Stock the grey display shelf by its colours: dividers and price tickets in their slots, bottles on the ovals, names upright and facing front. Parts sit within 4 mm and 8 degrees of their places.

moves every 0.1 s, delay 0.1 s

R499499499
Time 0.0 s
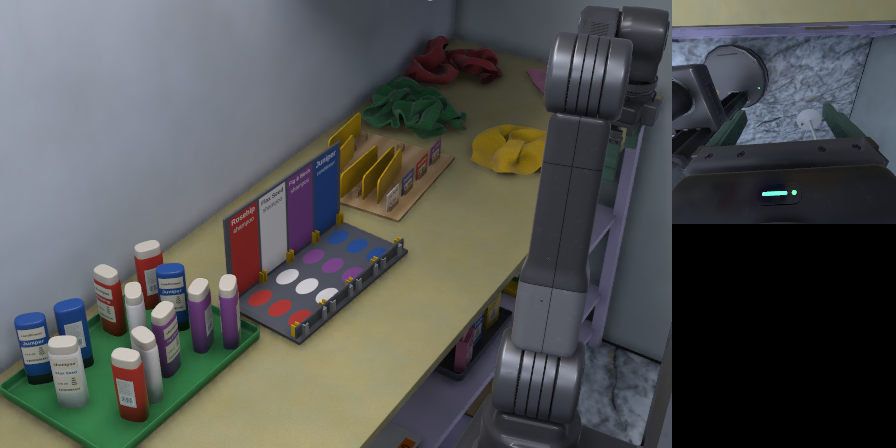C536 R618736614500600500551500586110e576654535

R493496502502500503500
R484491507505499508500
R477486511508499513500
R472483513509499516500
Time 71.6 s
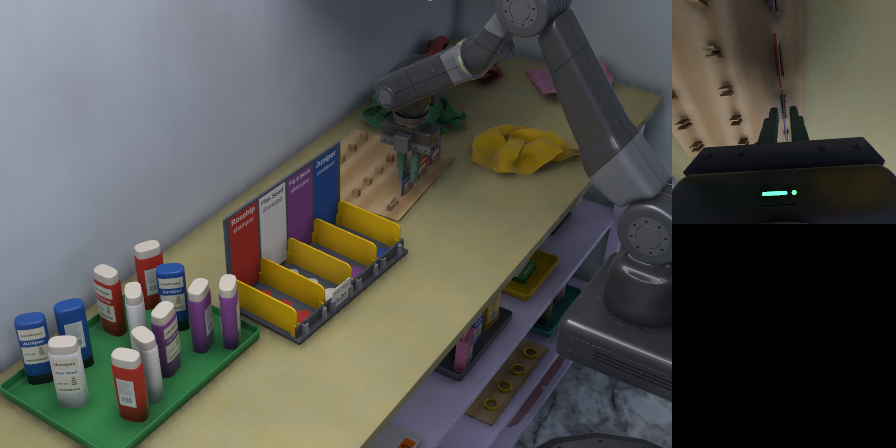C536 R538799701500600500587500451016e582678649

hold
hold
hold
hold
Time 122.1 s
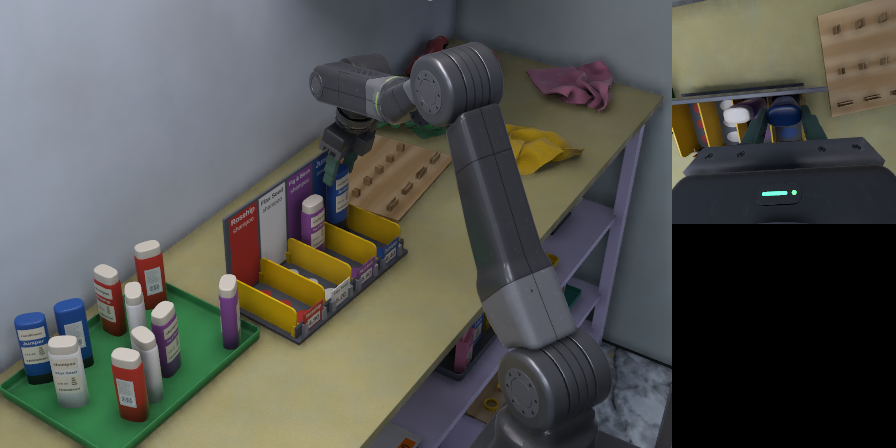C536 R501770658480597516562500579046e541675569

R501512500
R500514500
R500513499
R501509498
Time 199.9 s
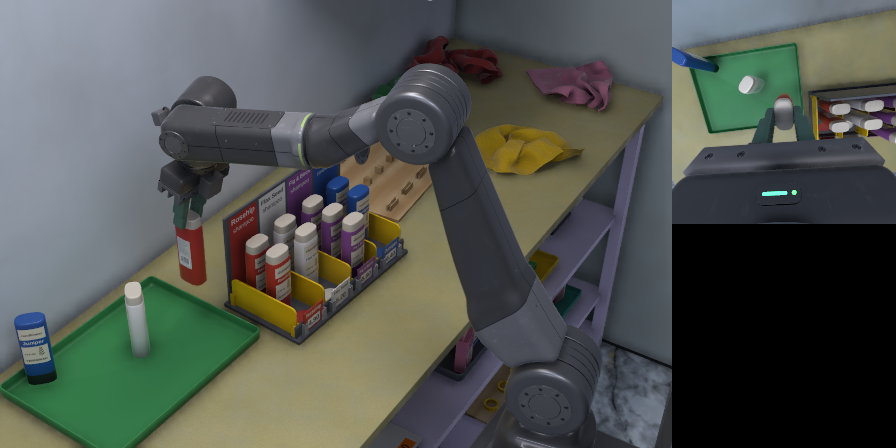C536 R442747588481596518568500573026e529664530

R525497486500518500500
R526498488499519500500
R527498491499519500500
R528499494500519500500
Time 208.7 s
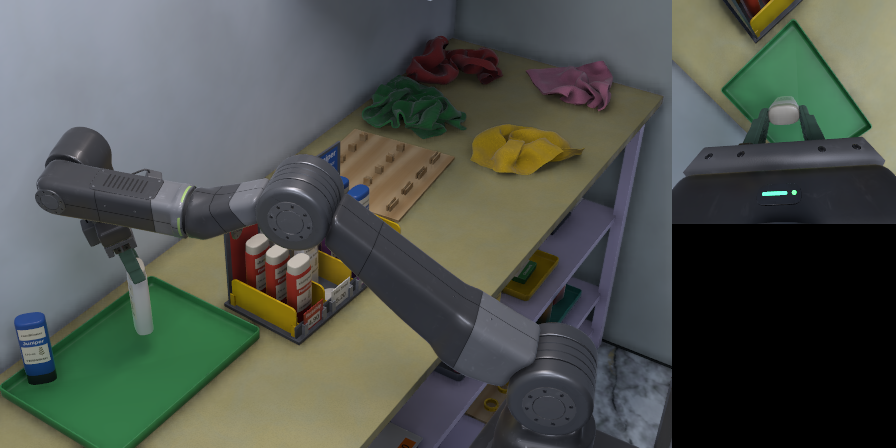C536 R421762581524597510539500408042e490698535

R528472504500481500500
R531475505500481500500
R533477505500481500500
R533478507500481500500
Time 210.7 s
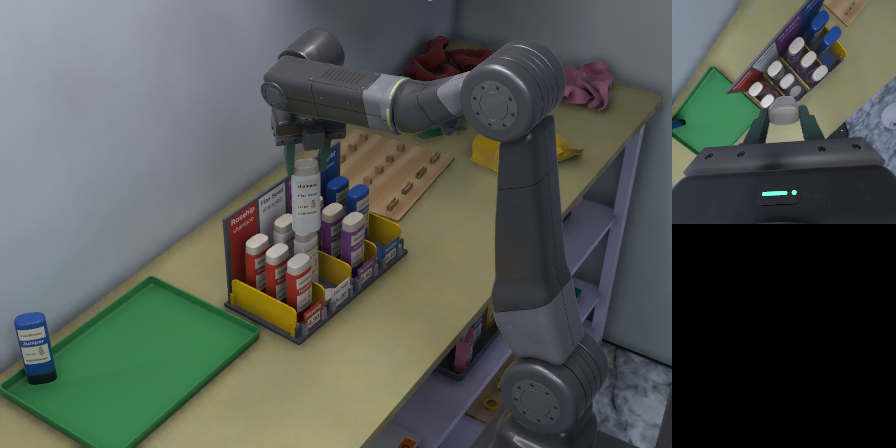C536 R489735609493597525597501526042e553655528

R518528512500481499500
R512532508500481499500
R506536504500481500500
R503537501500481500500
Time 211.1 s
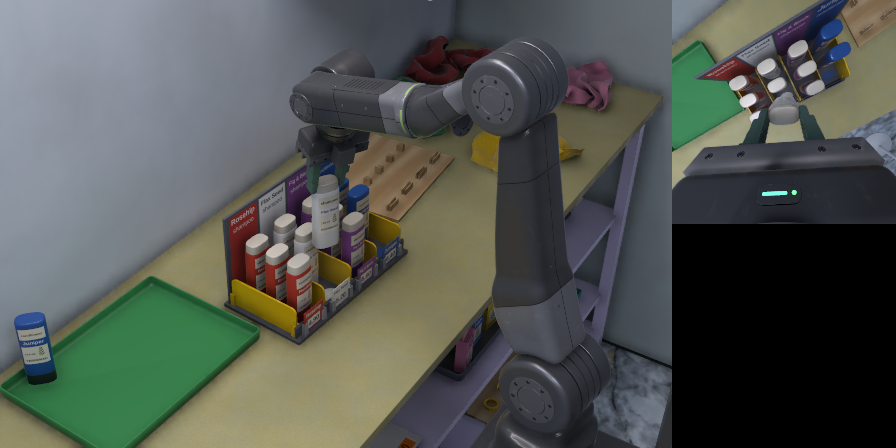C536 R496750614486597521583500556042e553656533

R501538499500481500500
R500536498500481500500
R500529498501485500500
R501520498500490500500
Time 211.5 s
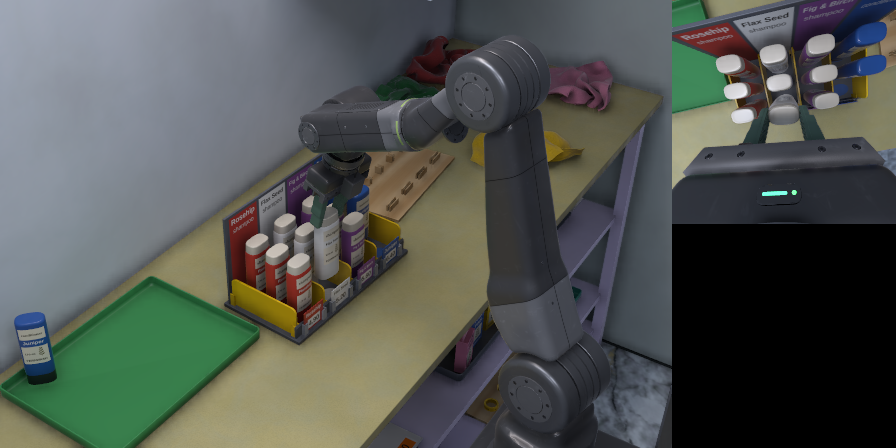C536 R495766614481597517565500576042e549659538

R501510498500495500500
hold
hold
hold
hold
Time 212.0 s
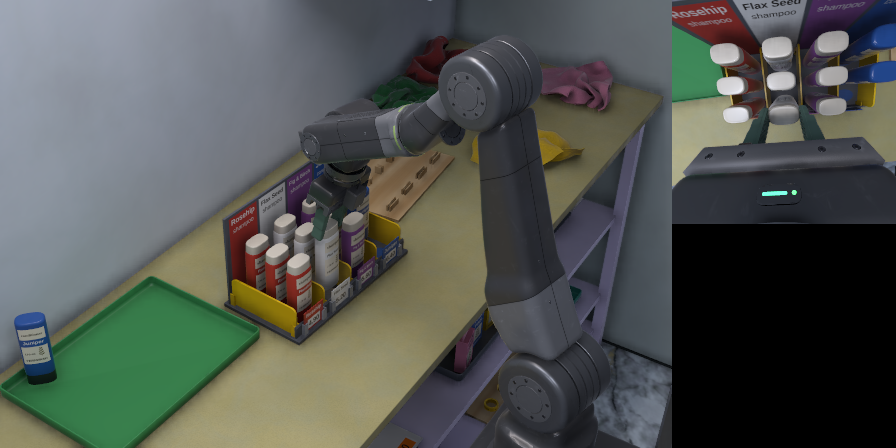C536 R496769614480597516562500579042e548659540

hold
R500499499
hold
R500499499
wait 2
R501505499500499500500
R501512499
R500514499
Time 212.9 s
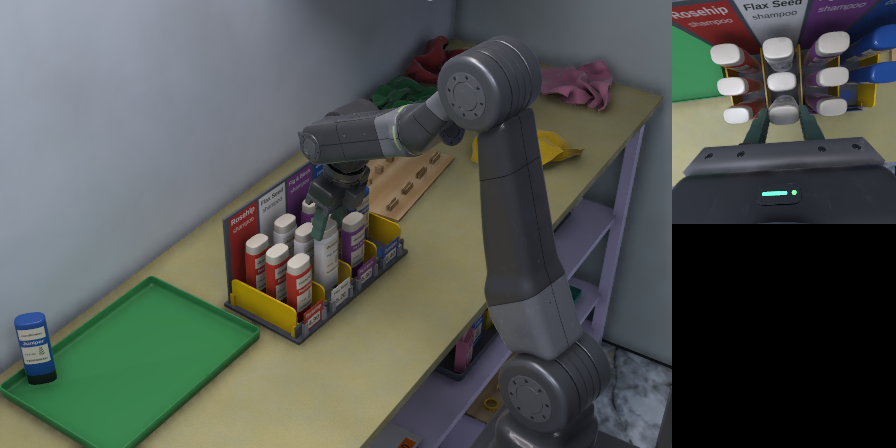C536 R495771613480597515561500579042e547660541

R500513499
R501509499
R501505499500500500512
hold
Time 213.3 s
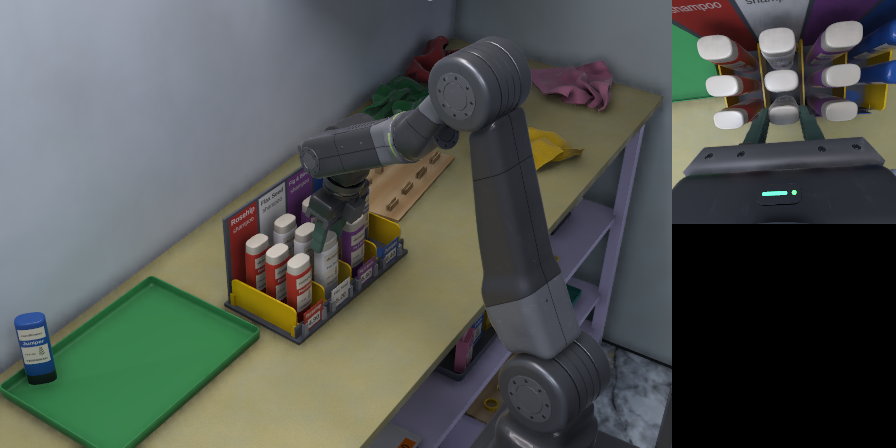C536 R495776614480597515561500579042e545661543

hold
hold
hold
R501500499
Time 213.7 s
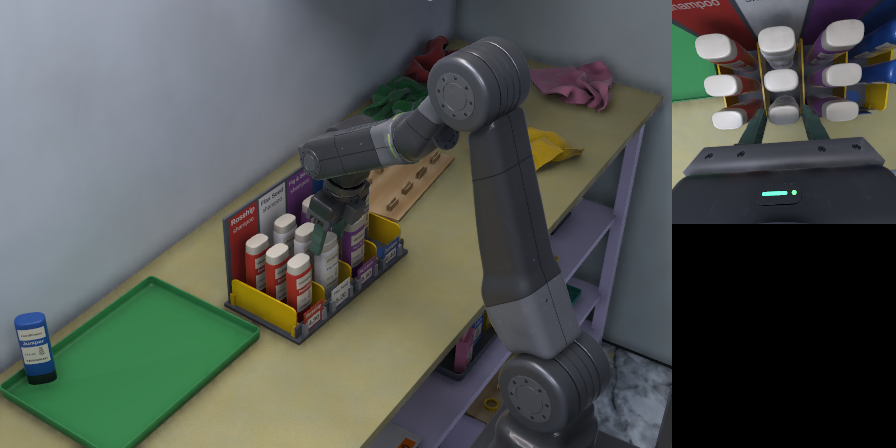C536 R495776613480597515561500579054e545661543

hold
hold
hold
R500488499
R498476498500500500508
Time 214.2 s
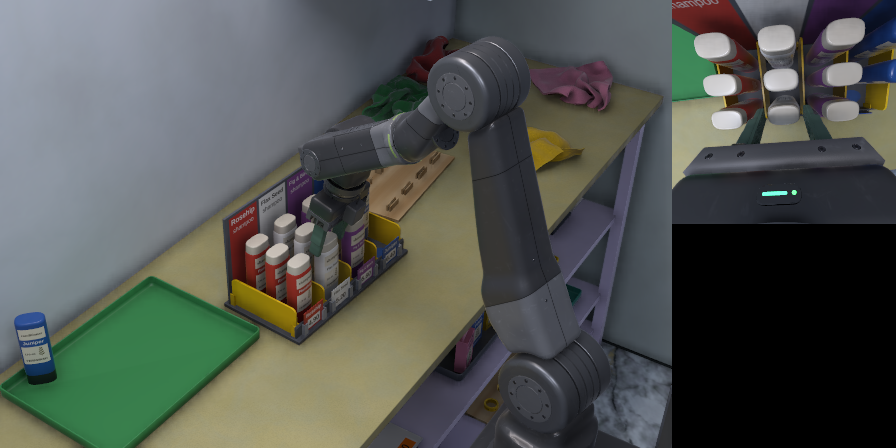C536 R495775613480597515561500579054e545661542

R487469493
R474468488
R462474483500501500500
R455483480501502501500
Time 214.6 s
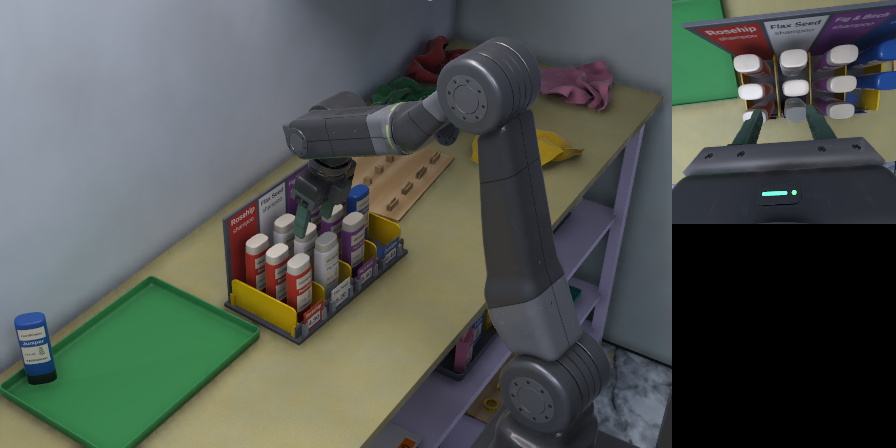C536 R485762609480597515562500579062e546659537

R451489479502505502500
R449492478502507502500
R449493478502508503500
R450493479502508503500
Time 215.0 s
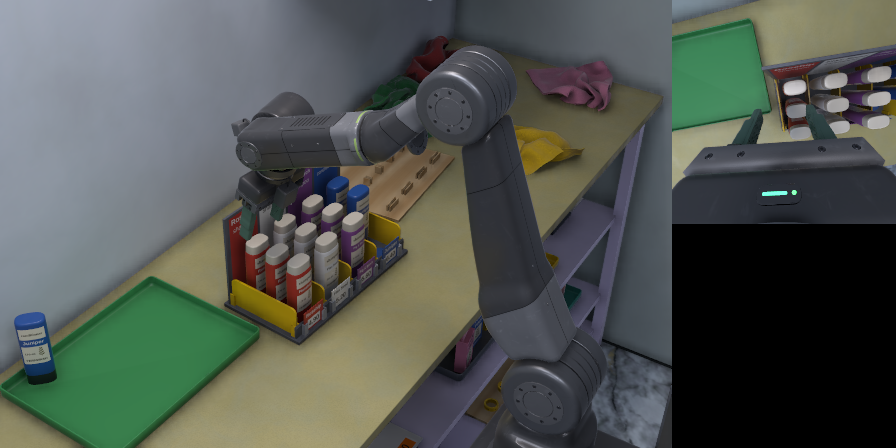C536 R462758600479596520569499572062e537661533

R450494480502508503500
R449495480502508503500
R450496480502508503500
R450496480503507503500
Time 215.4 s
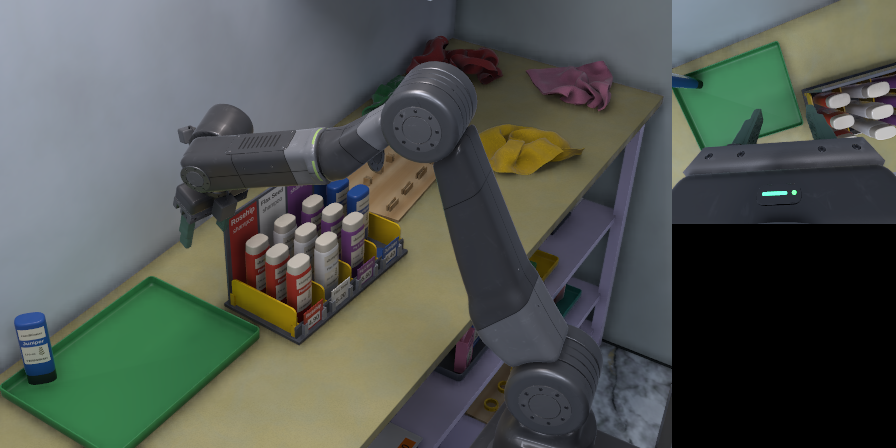C536 R440756591479594526578500563062e525666531

R450498480503507502500
R450499479503508502500
R451500479503508503500
R451501478503508503500
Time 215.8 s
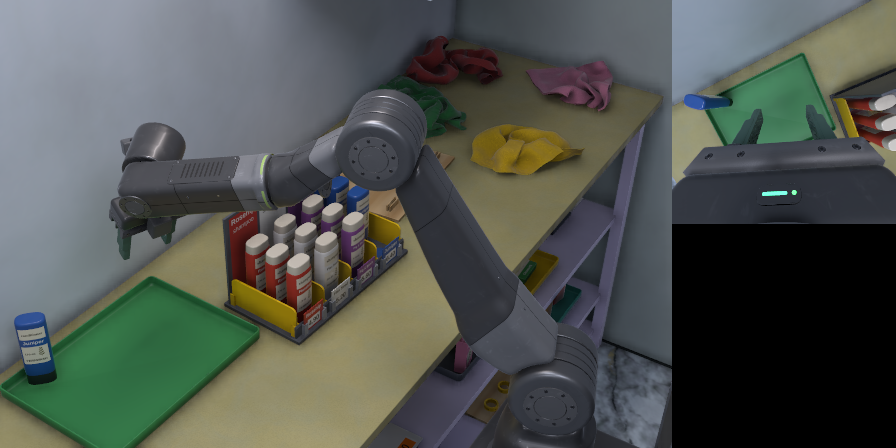C536 R417756582480592533585499553062e510675527

R451502478502508502500
R451503478502507502500
R452505478502504502500
R453508477501501501500
